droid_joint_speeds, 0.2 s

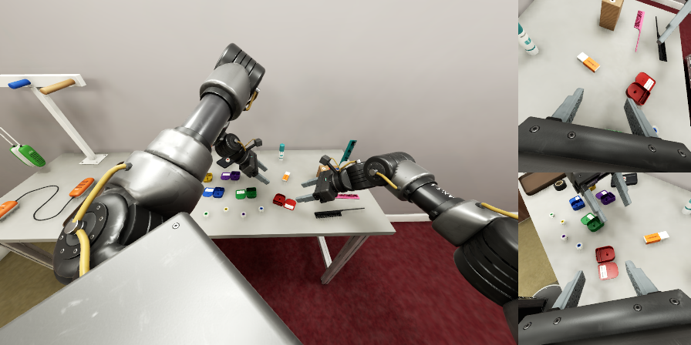R joints 84 -14 -93 49 -50 29 -128, 529 237 95, -24 69 -68, 95 33 0, 69. L joints 112 19 136 107 75 -6 -72, 520 413 73, 50 -45 -74, -67 -75 0, 70. Torso joints 655. Camera 111 58 577, 53 51 -67, 69 -72 0

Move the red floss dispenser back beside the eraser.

[0.22, 0.31, 0.17, 0.37, -0.17, 0.04, 0.12, 0.37, -0.12, -0.38, 0.18, 0.02, 0.11, 0.20, -0.38, 0.36, 0.001]
